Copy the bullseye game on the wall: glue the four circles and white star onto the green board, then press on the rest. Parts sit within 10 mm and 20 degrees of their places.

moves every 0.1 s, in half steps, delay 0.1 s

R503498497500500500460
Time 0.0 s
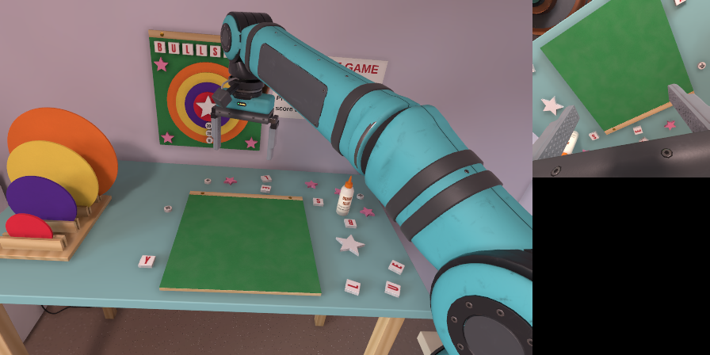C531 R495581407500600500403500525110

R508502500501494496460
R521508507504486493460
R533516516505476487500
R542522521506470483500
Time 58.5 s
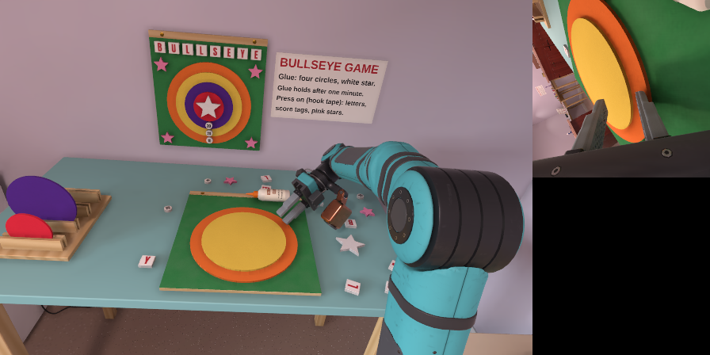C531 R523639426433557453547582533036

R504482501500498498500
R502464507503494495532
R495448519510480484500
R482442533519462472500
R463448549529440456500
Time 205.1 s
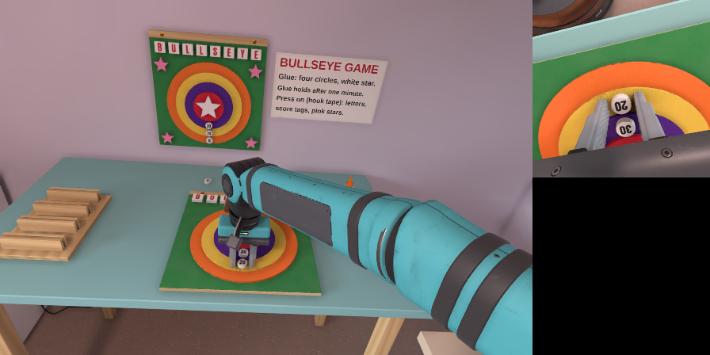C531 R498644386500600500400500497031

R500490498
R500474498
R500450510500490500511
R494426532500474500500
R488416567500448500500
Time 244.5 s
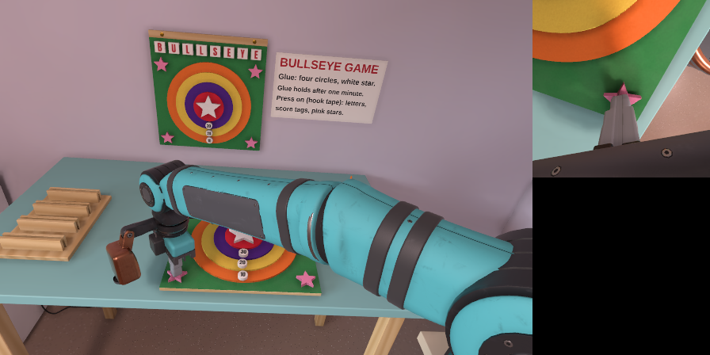C531 R462644377500600500561500421000

R507482498
R532464497
R564450499
R611454500
R644468502
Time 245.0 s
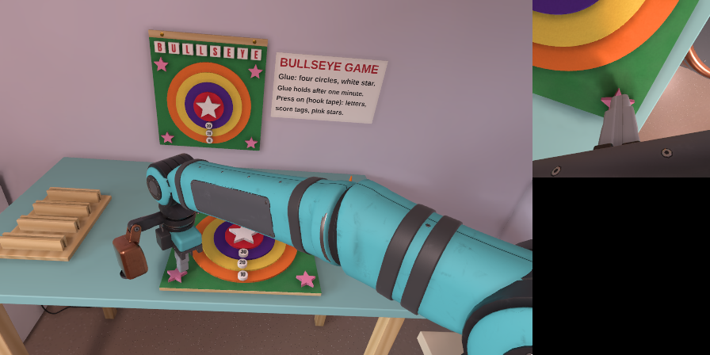C531 R467639377500600500561500421000

R660488502
R652504502
R615522499
R576536500
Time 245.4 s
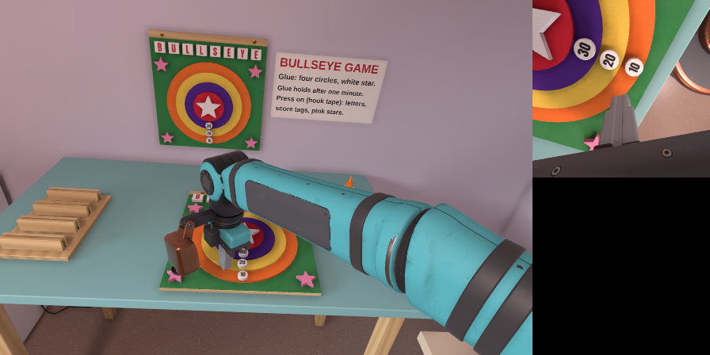C531 R492638378499600500561500421000

R537538499
R516534500
R504520499
R500508498
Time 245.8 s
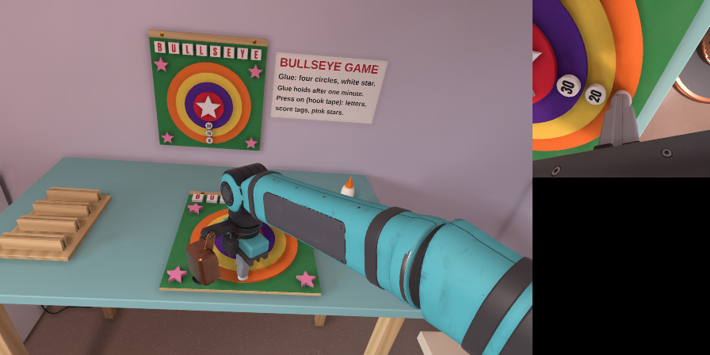C531 R499643378500600500561500421000

R500498498
R500490498
R500498498
R500508498
R500514498
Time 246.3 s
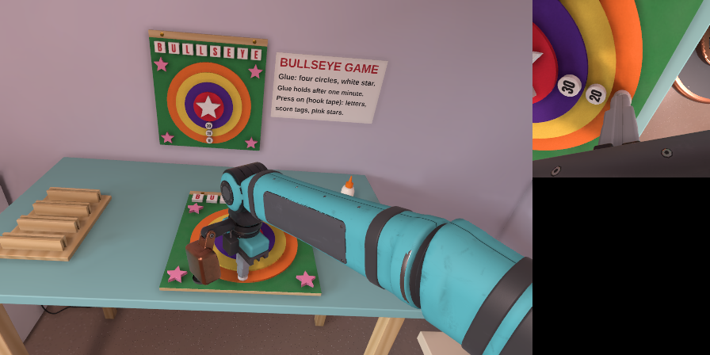C531 R499643378500600500561500421000

R500508498
R500498498
R500490498
R500498498
R500508498
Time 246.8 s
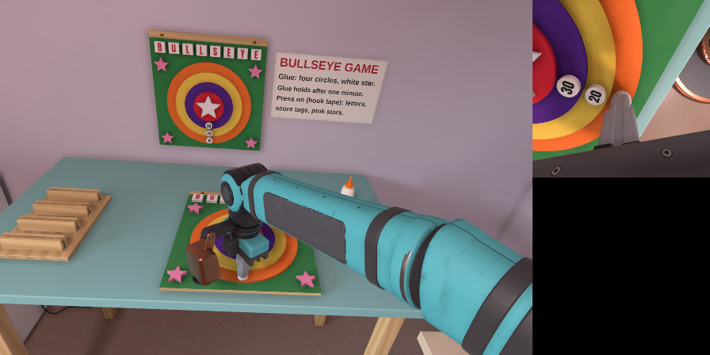C531 R499643378500600500561500421000

R500514498
R500508498
R500498498
R500490498
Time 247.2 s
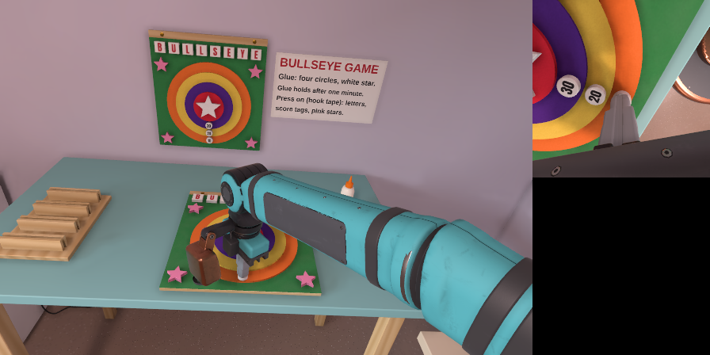C531 R499643378500600500561500421000

R500498498
R500508498
R500514498
hold
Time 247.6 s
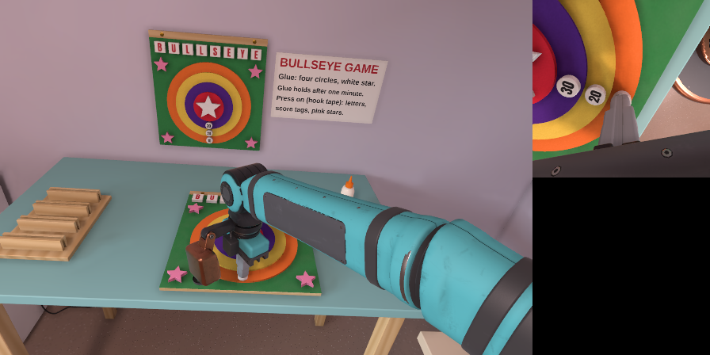C531 R499643378500600500561500421000

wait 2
R500496498
R500482502
R498472516
R496468534
R496484542
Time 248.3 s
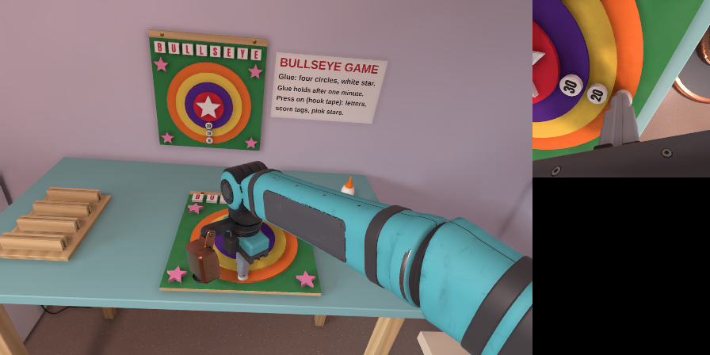C531 R499641379500600500561500421000

R496502540
R498518526
R499524512
R500520502
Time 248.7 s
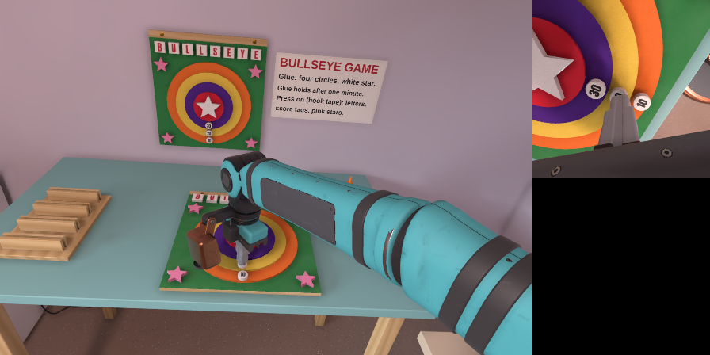C531 R498641385500600500561500421000

R500508498
R500498498
R500490498
R500498498
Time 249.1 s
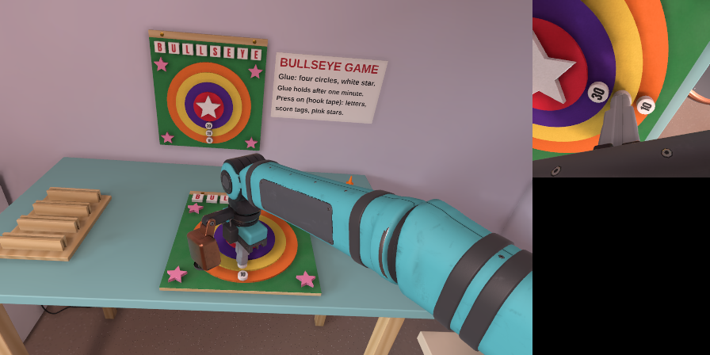C531 R498642386500600500561500421000

R500508498
R501514496
R500508498
R500498498
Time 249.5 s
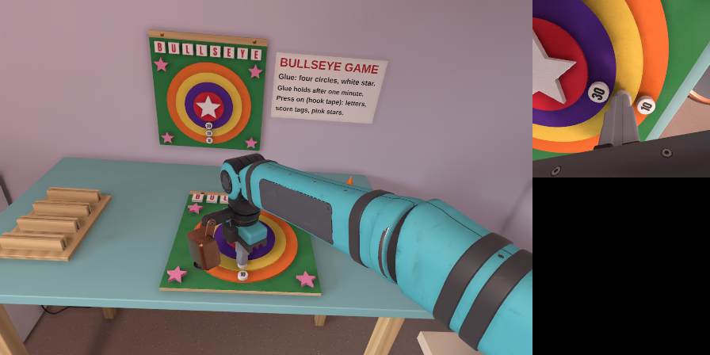C531 R498642386500600500561500421000

R500490498
R500498498
R501508496
R503514497
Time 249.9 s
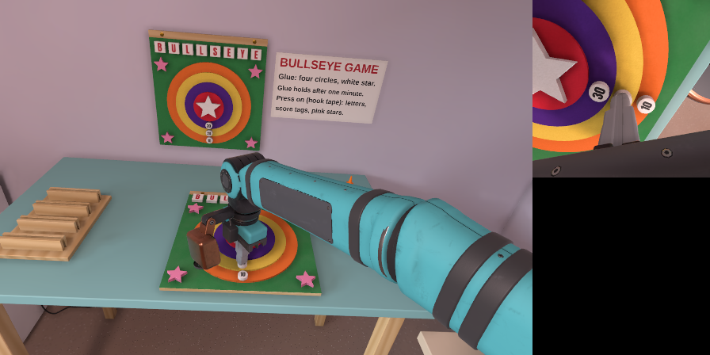C531 R498641386500600500561500421000

R502508499
R502498499
R500490498
R500498498
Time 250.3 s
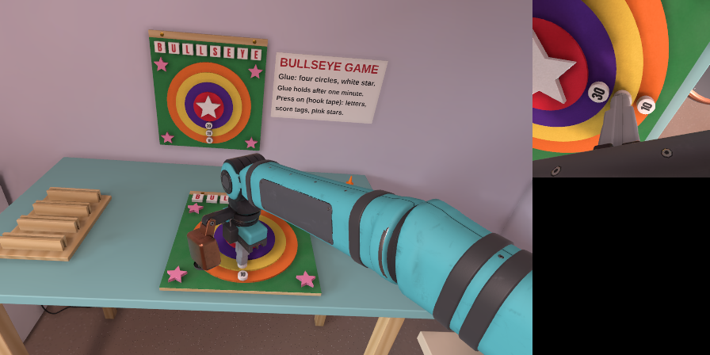C531 R498642386500600500561500421000

R501508496
R501514496
R500508498
R500496498
